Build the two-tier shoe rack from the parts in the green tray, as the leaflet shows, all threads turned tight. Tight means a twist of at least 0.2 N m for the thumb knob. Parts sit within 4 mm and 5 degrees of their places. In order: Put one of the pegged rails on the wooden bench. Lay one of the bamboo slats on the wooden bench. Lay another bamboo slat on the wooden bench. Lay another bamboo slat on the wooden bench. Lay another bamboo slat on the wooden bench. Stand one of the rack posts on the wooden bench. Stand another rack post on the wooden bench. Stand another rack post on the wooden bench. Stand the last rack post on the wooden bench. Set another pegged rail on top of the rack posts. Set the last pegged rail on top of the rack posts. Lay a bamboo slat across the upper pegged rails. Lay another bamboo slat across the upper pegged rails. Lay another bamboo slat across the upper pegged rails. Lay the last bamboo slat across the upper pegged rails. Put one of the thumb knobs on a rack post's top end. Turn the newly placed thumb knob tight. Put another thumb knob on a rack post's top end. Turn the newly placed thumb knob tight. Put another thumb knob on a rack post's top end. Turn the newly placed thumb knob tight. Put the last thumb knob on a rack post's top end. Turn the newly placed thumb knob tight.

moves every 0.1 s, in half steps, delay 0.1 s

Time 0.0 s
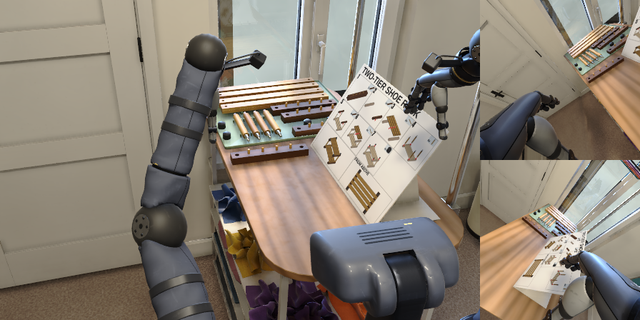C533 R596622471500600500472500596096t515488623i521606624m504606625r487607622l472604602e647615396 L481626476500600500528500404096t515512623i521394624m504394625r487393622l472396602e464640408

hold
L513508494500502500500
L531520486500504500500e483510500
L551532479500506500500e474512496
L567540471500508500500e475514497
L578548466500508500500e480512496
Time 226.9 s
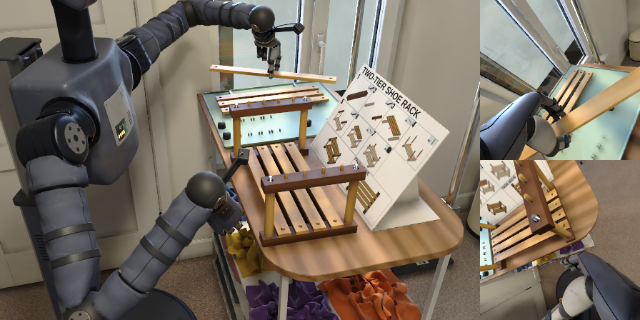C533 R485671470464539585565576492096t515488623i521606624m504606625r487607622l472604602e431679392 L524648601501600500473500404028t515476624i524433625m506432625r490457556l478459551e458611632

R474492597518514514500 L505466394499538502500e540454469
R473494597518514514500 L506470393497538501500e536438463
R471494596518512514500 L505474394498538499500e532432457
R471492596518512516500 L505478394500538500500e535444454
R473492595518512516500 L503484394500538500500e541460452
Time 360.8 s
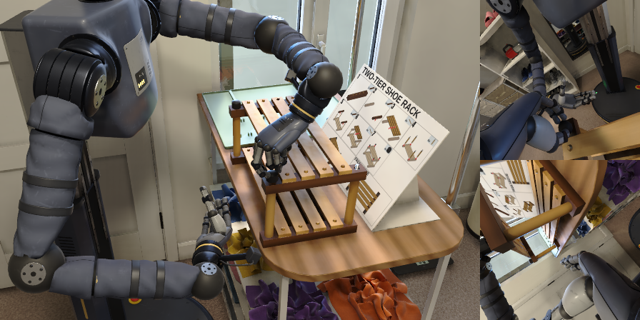C533 R483670469479444580532574560096t515488623i521606624m504606625r487607622l472604602e408658404 L516649466500600500594500534015t516468624i523438625m506437625r490458559l478460554e520602548

L500490500t498496499r500500499
hold
Lt501499500r500500501
L500500500t501505501i501498500m501498500r500501504l500501503
hold
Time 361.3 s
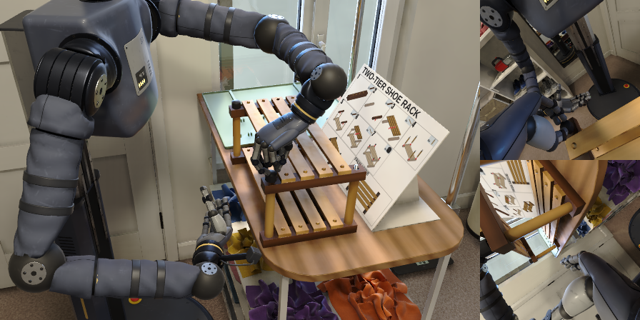C533 R484670469480444580531574560096t515488623i521606624m504606625r487607622l472604602e408658404 L516647466500600500597500524010t514464623i523440625m506439625r490458559l478459553e519600543

L500500500500472500500m500498501
L499500502501430498500r500500502l500500502e507500569
L500500504500402500500r500500502
L500500504500394500500r500500502l500500502e502488593
L497500501500400500500r500500502
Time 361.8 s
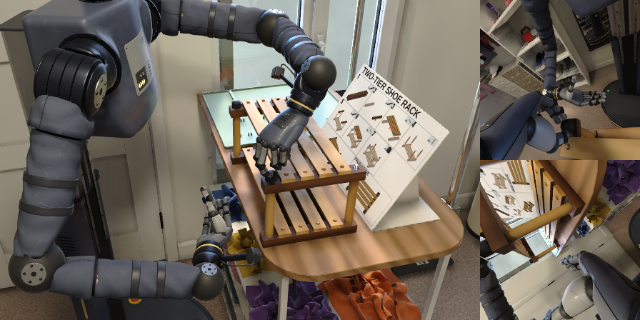C533 R484670469480444580531574560096t515488623i521606624m504606625r487607622l472604602e408658404 L517648466500600501571499570017t515469624i524438625m506436626r490459563l478460557e520600555

L498500499498410499500l501500501e498454564
L498500499498418499500m500501499r500501502l501501502
L498500499498422499500l501501501
Re501500498 L496500500499426502500e499488514
L497500501499426502500e498530506
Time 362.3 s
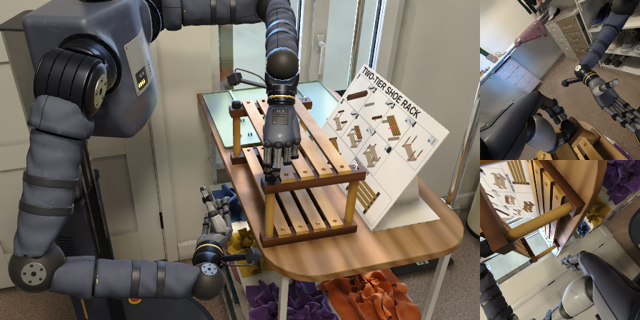C533 R484670469480444580531574560096t515488623i521606624m504606625r487607622l472604602e408658404 L516648467500600501500499600016t515469624i524438625m506437625r490460566l479461559e520589569

L500500500500420500500
L501500498501412498500
L499500497501406498500m500500501
L499500497501398498500
L499500497501394498500
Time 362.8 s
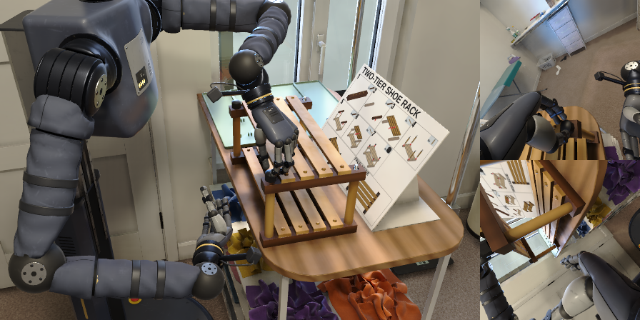C533 R484670469480444580531574560096t515488623i521606624m504606625r487607622l472604602e408658403 L516648467499600500429500570017t515469624i524438625m506437625r490460566l479461559e520595564

L501500498501392498500
L501500498502392501500e491496393
L498502499504392501500e486478393
L498504499504420500500
L498512499503464499500
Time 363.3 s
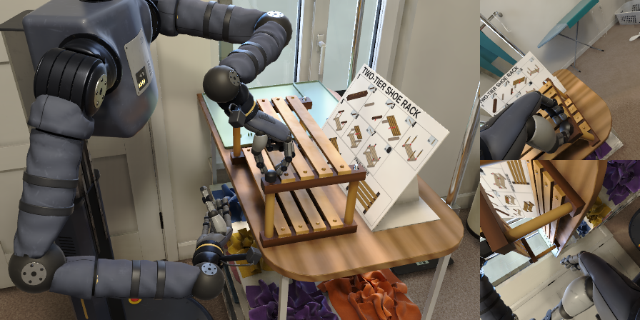C533 R484670469480444580531574560096t515488623i521606624m504606625r487607622l472604602e408658403 L516648466500600499402499481017t515469624i524438625m506437626r490460566l479461559e519597539

L501512503503518499500e503488508
L500510504502568501500e515462553
L500508504501598503500e517460582
L500508504501608503500e513472602
L500508504502610501500e506482599
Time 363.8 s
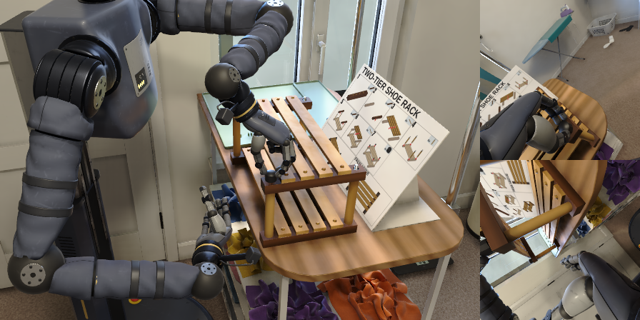C533 R483670469479444580532574560096t515488623i521606624m504606625r487607622l472604602e408658403 L516649466500600500403500524017t516470624i524438625m506438625r490460566l479461559e520591545

L500508504500610500500m501499500e500484597
Re500498500 L500508504499604502500m501498501e496486582
L500508504499594502500t498499501e494482560
L501508503500586500500e495480535
L504510501500578500500e496488520
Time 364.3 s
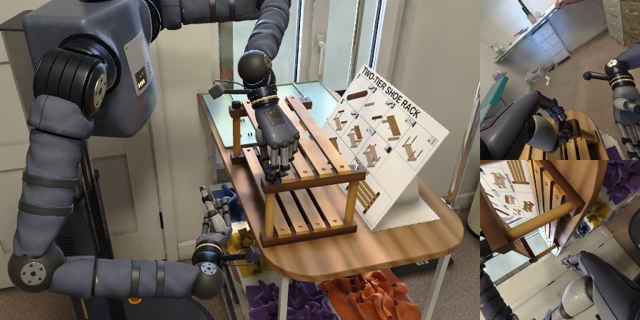C533 R483670469480444580532574560096t515488623i521606624m504606625r487607622l472604602e408658403 L515649467500600500461500592016t516469625i524437625m507437625r490460566l479461559e520586566

L504510501499574502500t497500500e498508510
L506510502499572502500
L506508500499574502500m500500501e502558490
L504508500499576502500e500586478
L502510501499580502500e498584461
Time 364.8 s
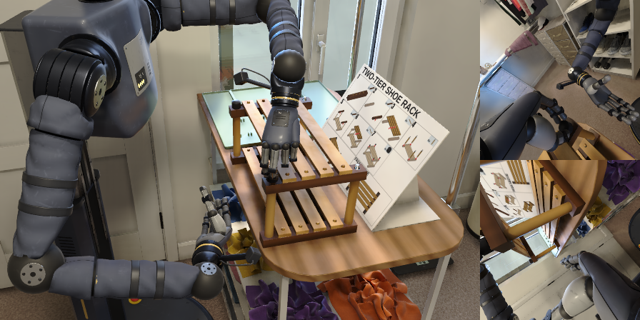C533 R483670469480444580532574560096t515488623i521606624m504606625r487607622l472604602e408658403 L516649466500600500527500596016t515469625i524437625m507437626r490460566l479461559e520589568

L499510502502592501500t498500499m499500500
L500510500502604501500
L501508498499610502500t498500499
L501506498499600502500e494500401
L501498498501562503500
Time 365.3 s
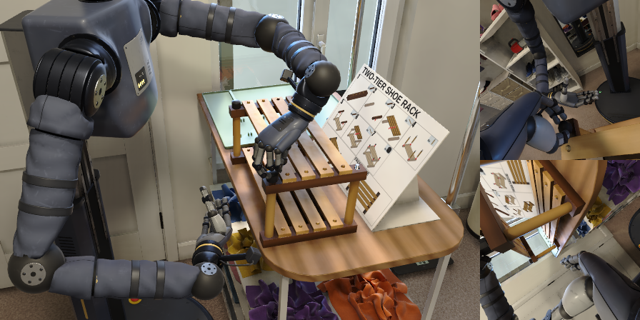C533 R483670469480444580532574560096t515488623i521606624m504606625r487607622l472604602e408658403 L516649466500600500592500540017t515469624i524437625m506437625r490460566l479461559e520602551

L502490501m501500501
L502492501500504500500
Lt501500500
L498498499
Lt502500501
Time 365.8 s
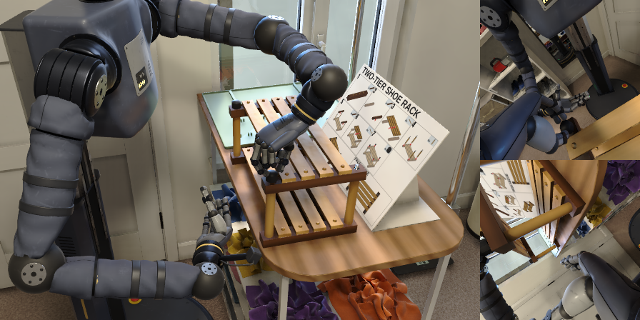C533 R484670469480444580531574560096t515488623i521606624m504606625r487607622l472604602e408658403 L516648467500600500597500523017t514469624i524437625m507436626r490460566l479461559e519600543

L500500500500490500500
L502500501500452500500e506498550
L503500503500414500500m500500499
L502500505500396500500
L500500504498394499500
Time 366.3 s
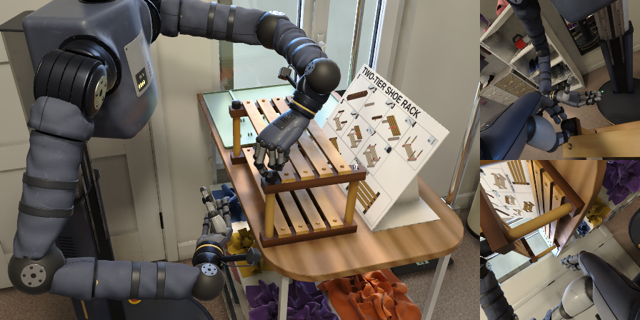C533 R484670469480444580531574560096t515488623i521606624m504606625r487607622l472604602e408658403 L517648466500600501579499561017t515469625i524437625m507437625r490460566l479461559e520600552

L499500502498404499500e499466575
L498500499498414499500e499446551
L499500497498418499500
L498500499497422501500e496474520
Re498502499 L497500501499426502500e498498510
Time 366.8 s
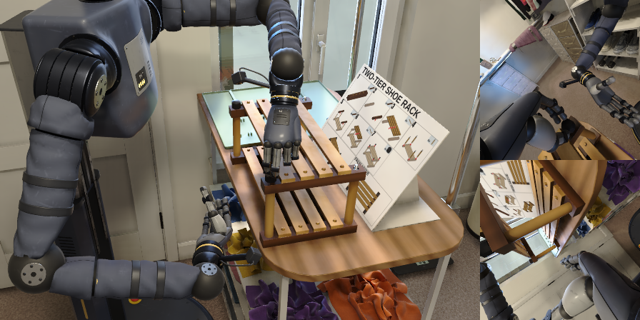C533 R484670469480444580531574560096t515488623i521606624m504606625r487607622l472604602e408658403 L517648467501600501507499600017t515469625i524437625m507437625r490460566l479461559e520591569

L497500501500424500500
L498500499500418500500
L499500497500412500500
L501500496501404498500
L501500496501396498500
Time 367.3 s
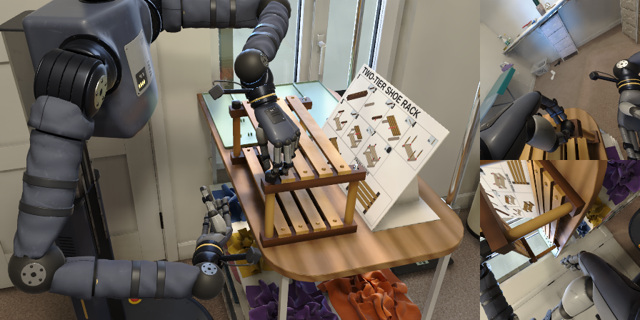C533 R484670469480444580531574560096t515488623i521606624m504606625r487607622l472604602e408658403 L516648467499600500437500578017t515469625i524437625m507437625r490460566l479461559e520592566

L499500497500392500500e500516403
L499500497502392501500
L498500499504392500500e488498394
L498504499504402500500e485492406
L500508500503440499500
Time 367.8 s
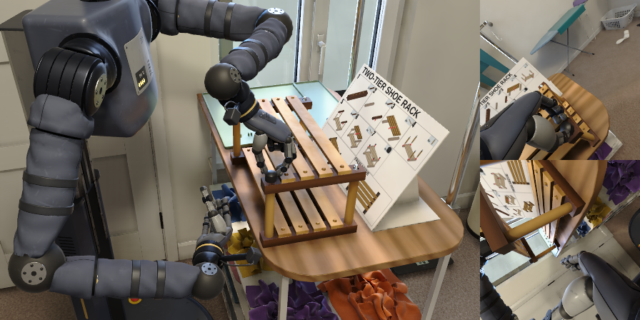C533 R484670469480444580531574560096t515488623i521606624m504606625r487607622l472604602e408658403 L516648466500600499400500491017t515469625i524437625m507437625r490460566l479461559e520596542

L499514502502490501500
L501510503502546501500e509476536
L500508504502586501500
L502510507502604501500
L502510505502610501500t499501500
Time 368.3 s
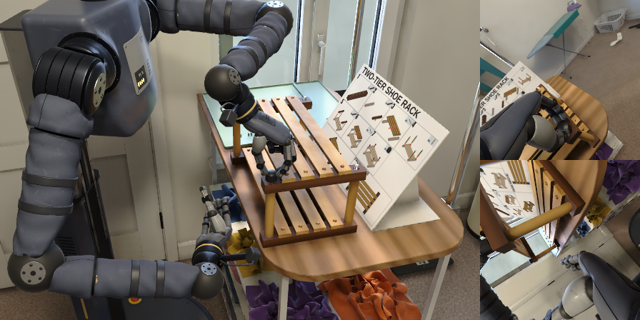C533 R483670469480444580532574560096t515488623i521606624m504606625r487607622l472604602e408657403 L516649466500600499401500516016t516468624i524437625m507437625r490460566l479461559e520591543

L502510505500610500500t498501500m500501501
L500510504500608500500
L500510504500598500500t497501500e496484565
L503510503499590502500t497501500
L504510501499582502500t497501500
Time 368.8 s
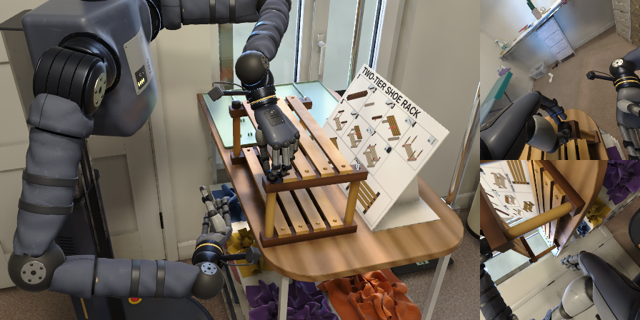C533 R483670469480444580532574560096t515488623i521606624m504606625r487607622l472604602e408657403 L516649466500600500455500590016t516469624i524437625m507437626r490460566l479461559e520587565

L506508502499576502500m499500500
L506508502500572500500
L504508500498572499500e501548498
L503508499499578502500e499590487
L502508501501584503500m501500500e498588467
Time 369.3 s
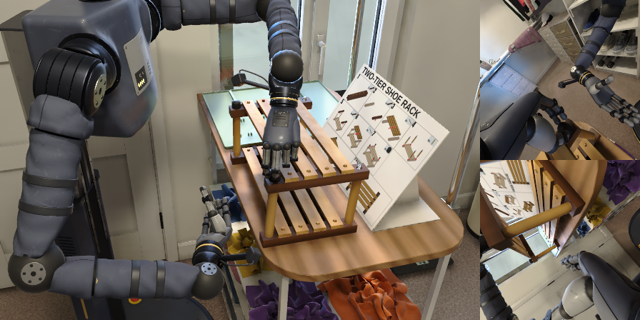C533 R483670469479444580532574560096t515488623i521606624m504606625r487607622l472604602e408658403 L516649466501600500522500597017t515470624i524437625m505437625r490460566l479461559e520588568

L502508501499594502500
L503508499499604502500t498500501
L501508496499608502500
L500506496499606502500t499500501e494498396
L499500497501574503500
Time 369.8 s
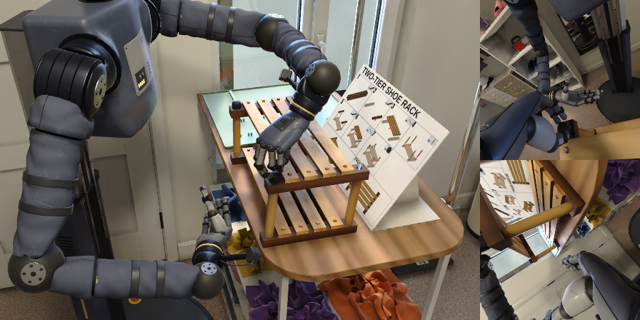C533 R483670469480444580532574560096t515488623i521606624m504606625r487607622l472604602e408658403 L517649467501600500590499543017t515470625i524437625m506437625r490460566l479461559e520602552

L501494498501532503500
L502492501
Lt499500499
L499498502t501499499
hold
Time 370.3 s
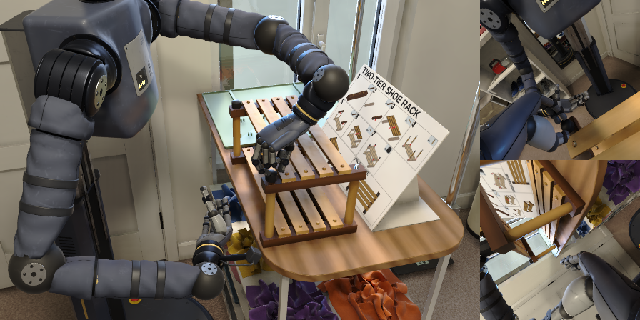C533 R484670469480444580531574560096t515488623i521606624m504606625r487607622l472604602e408658403 L517648467500600500598500521017t514469625i524437625m506437625r490460566l479461559e519600542

Lt501500500
hold
hold
L499500502500472500500
L499500502501426498500
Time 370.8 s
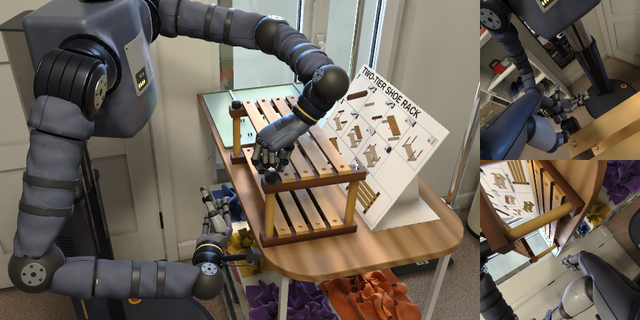C533 R484670469480444580531574560096t515488623i521606624m504606625r487607622l472604602e408658403 L517648466500600500597500523017t515469624i524437625m506437625r490460566l479461559e519600542

L499500504501396498500e506500604
L498500506498388499500
L499500504498396499500e499470590
L497500501497410501500e498454564
L498500499500418500500
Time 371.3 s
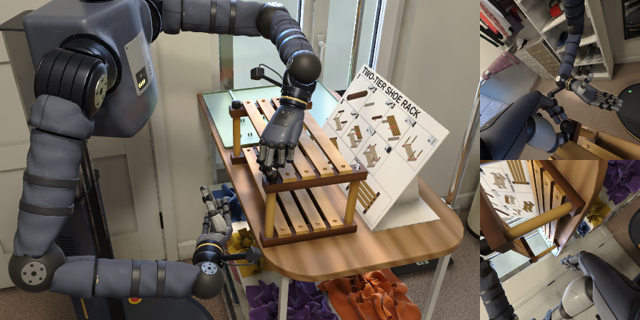C533 R484670469480444580531574560096t515488623i521606624m504606625r487607622l472604602e408658403 L517648467500600501542499591017t515469624i524437625m506437625r490460566l479461559e520598564

L498500499500422500500e497476529
L498500499498424499500e496520516
L497502501498422499500e494556504
L500500500500416500500e497552486
L501500498500410500500
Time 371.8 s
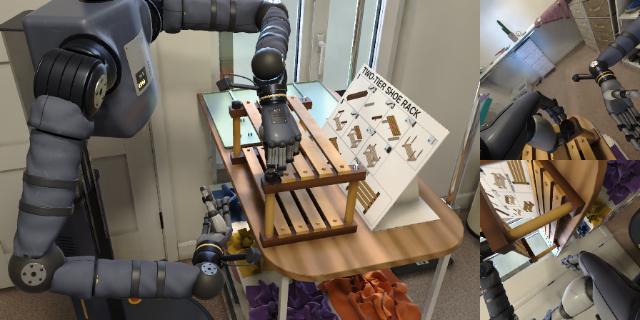C533 R484670469480444580531574560096t515488623i521606624m504606625r487607622l472604602e408658403 L516648467500600500471500596017t515469624i524437625m506437625r490460566l479461559e519597571

L500500496501402498500
L500500496501394498500
L499500497501388498500
L498500499502386501500e494508390
L498504499503408499500
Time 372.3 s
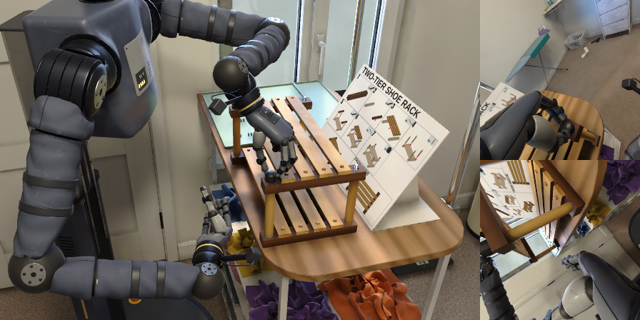C533 R484670469480444580531574560096t515488623i521606624m504606625r487607622l472604602e408658403 L516648467499600499405500531017t515469624i524437625m506437625r490460566l479461559e519605555

L500510500503452499500
L499514502503506499500e501498503
L500510504502560501500e510478551
L502508505504594501500e512472584
L502510505502608501500e506478599
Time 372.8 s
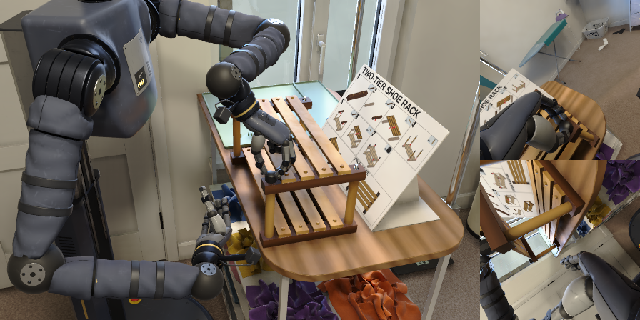C533 R483670469479444580532574560096t515488623i521606624m504606625r487607622l472604602e408658403 L516649466500600499404500529016t516468624i524437625m506437625r490460566l479461559e519604548

L503510503502608501500e500482592
L501508503500604500500e495486578
L501510503499598502500e495482556
L503510503499590502500t498502500e497482535
L505508504499582502500t498502501i499500501e498492516
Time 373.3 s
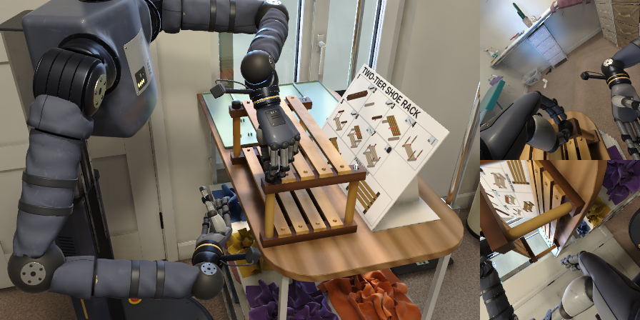C533 R483670469479444580532574560096t515488623i521606624m504606625r487607622l472604602e408658403 L516649467500600501466499594016t516468624i524437625m506437625r490460566l479461559e520597568

L506508502500578500500
L504508501497580501500t497502501
L502508501499582502500m500499500
L502510501499588502500e500542457
L503510499499598502500
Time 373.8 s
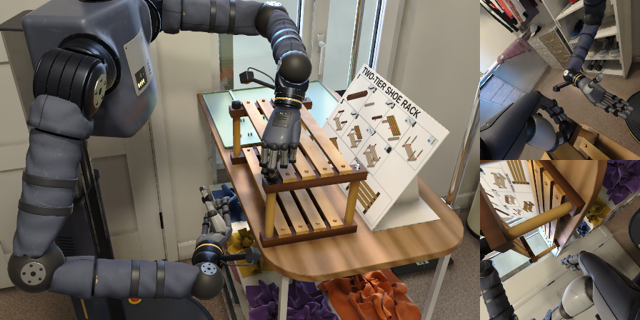C533 R483670469479444580532574560096t515488623i521606624m504606625r487607622l472604602e408658403 L516649467501600501538499592016t515469624i523437626m506437625r490460566l479461559e520598567

L503508499499604502500m500500501
L501508498499608502500
L501508498499610502500t499503500i500500499e493494392
L499508497500610500500e490470389
L501502498500582500500e490464421
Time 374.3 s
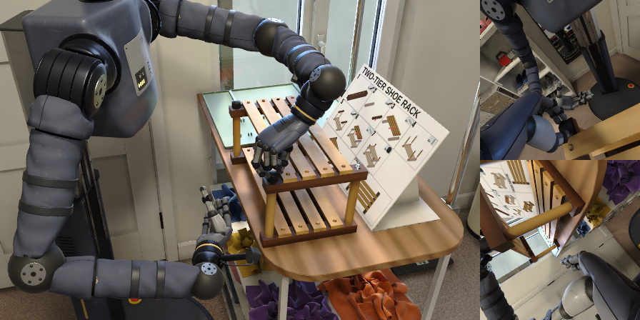C533 R483670469480444580531574560096t515488623i521606624m504606625r487607622l472604602e408658403 L517649467500600500598500522017t515469624i523437625m506437625r490460566l479461559e519603545

L501492498501540503500
L502490501
Lt500499500
Lt501498500m500501499
hold
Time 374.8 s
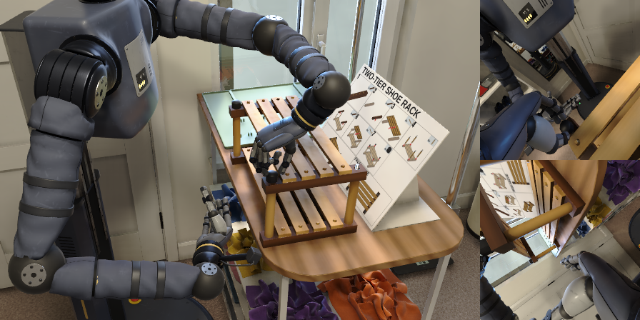C533 R484670469480444580531574560096t515488623i521606624m504606625r487607622l472604602e408658403 L517648467500600500600501495019t514471624i523437625m506436626r490460566l479461559e518598535

hold
L500500500
hold
L501500503498478499500
L502500501501434498500e512504567
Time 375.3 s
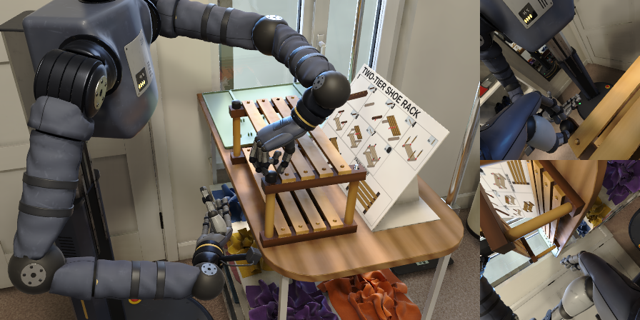C533 R484670469480444580531574560096t515488623i521606624m504606625r487607622l472604602e408658403 L516648466500600500600500496017t515469624i523437625m506437625r490460566l479461559e518597535

L501502503501400498500
L501500503500386500500e511502610
L501500503497386501500
L499500502498394499500e501470591
L497500501498404499500
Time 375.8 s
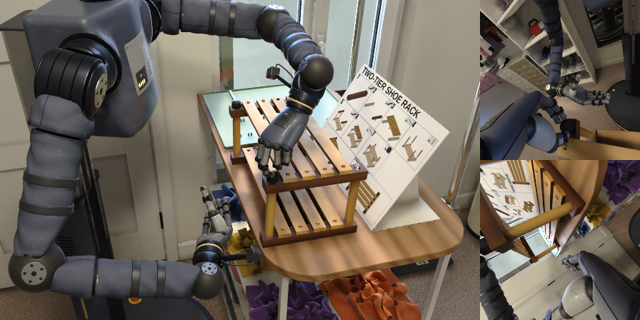C533 R484670469480444580531574560096t515488623i521606624m504606625r487607622l472604602e408658403 L517648467500600501563499578017t515469624i523437625m506437625r490460566l479461559e520598558

L498500499498414499500e497444551
L498500499498424499500
L498500499500430500500
L498500499499430502500e500508511
L498500499500426500500e499564504
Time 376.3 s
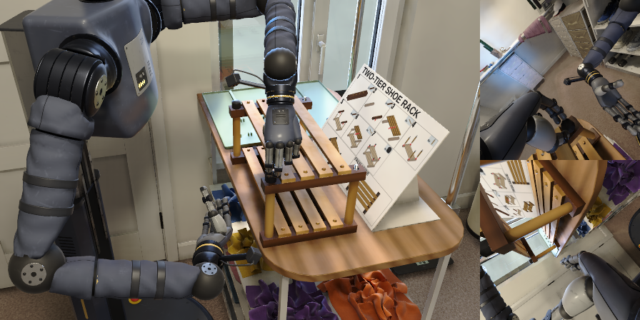C533 R484670469480444580531574560096t515488623i521606624m504606625r487607622l472604602e408658403 L516648467500600501495499600017t515469624i523437625m506437625r490460566l479461559e520584569

L500502500500422500500e499570491
L500500500500412500500
L501500498501398498500
L500502496501390498500
L500500496501386498500e500516397
